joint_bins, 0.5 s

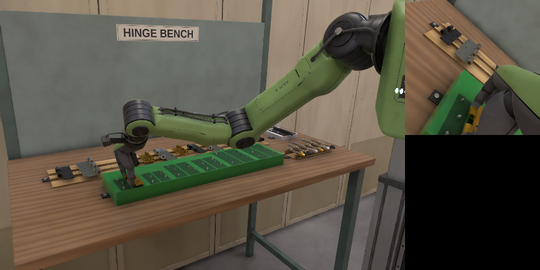R joints 19 41 86 -106 75, 455 -536 58, -9 -2 -100, -2 -100 3, 22, tips 13 22 124, 14 72 125, 6 45 63, -10 44 56. Torso joints 742. Base. Camera 729 250 431, -53 -80 -29, -84 55 2

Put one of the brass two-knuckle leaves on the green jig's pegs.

127 128 126 130 129 20 128 128 128 128 128 128 128 128 128 128 128 128 128 128 128 128
